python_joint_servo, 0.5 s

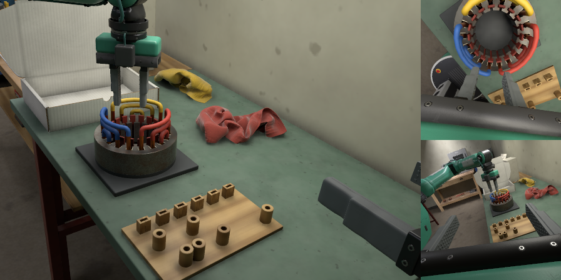R joints 25 34 15 121 -63 82 -23, 467 -246 316, 16 99 -7, 98 -16 -12, 110. L joints 104 58 -97 110 -79 90 99, 541 289 167, -1 -5 -100, 74 -67 3, 39. Torso joints 570. Camera 170 -353 496, 59 64 -48, 76 -64 9
right.servo_j([0.445, 0.601, 0.261, 2.117, -1.103, 1.439, -0.395])
right.gripper.move(0.110)
left.servo_j([1.808, 1.007, -1.692, 1.914, -1.386, 1.568, 1.736])
left.gripper.move(0.039)
torso.move(0.570)

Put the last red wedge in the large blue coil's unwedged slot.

right.servo_j([0.444, 0.601, 0.260, 2.116, -1.104, 1.440, -0.397])
left.servo_j([1.893, 1.179, -1.678, 2.224, -1.747, 1.482, 1.879])
left.gripper.move(0.100)
